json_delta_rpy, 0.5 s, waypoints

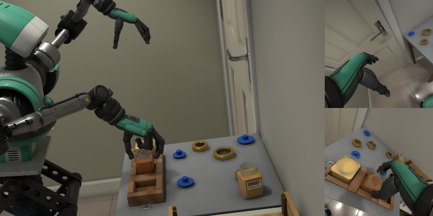R 415 -285 996, 0 1 -100, 100 -9 0, 61, tips 15 9 124, 24 84 125, 7 85 125, -10 41 64, -22 40 58. L 424 169 1220, 0 0 -100, -100 0 0, 96, tips 15 12 123, 21 -106 124, 4 -106 125, -13 -107 122, -28 -104 102. Base. Camera 451 -1587 1623, 3 93 -36, 99 -8 -14

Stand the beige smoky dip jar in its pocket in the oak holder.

{"right": {"position": {"x": 86.3, "y": -58.6, "z": 39.4}, "rotation": {"roll": 0.0, "pitch": 0.2, "yaw": 4.0}, "grip": 0.73, "thumb": {"thumb_x": 0.0, "thumb_y": -5.0, "thumb_z": 0.0}, "index": {"index_x": 0.0, "index_y": 5.0, "index_z": 0.0}, "middle": {"middle_x": 0.0, "middle_y": 5.0, "middle_z": 0.0}, "ring": {"ring_x": 0.0, "ring_y": -0.5, "ring_z": 2.1}, "little": {"little_x": 0.5, "little_y": -1.1, "little_z": 1.8}}, "left": {"position": {"x": 0.1, "y": -0.2, "z": 0.0}}}
